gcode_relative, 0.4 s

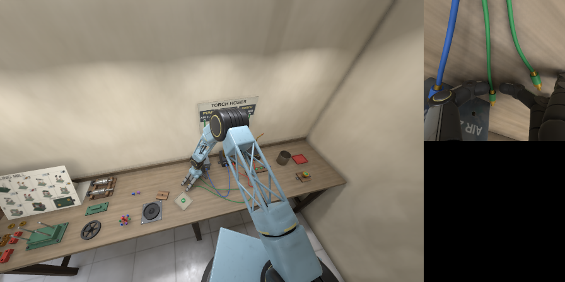R 560 494 805, 6 10 -99, -86 51 0, 17, tips 0 -22 158, 30 125 157, 0 19 160, -30 122 160. Base. Head 15 45. Camera 18 226 1814, 68 19 -71, 27 -96 0

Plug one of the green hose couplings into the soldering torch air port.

G91 G1 X0.0 Y0.4 Z-0.3 A0.0 B0.0 C0.0 S9.4
M100 (thumb) 0.0 5.4 -0.3
M100 (middle) 0.0 -5.3 -0.1
M100 (ring) 0.0 -1.2 1.2
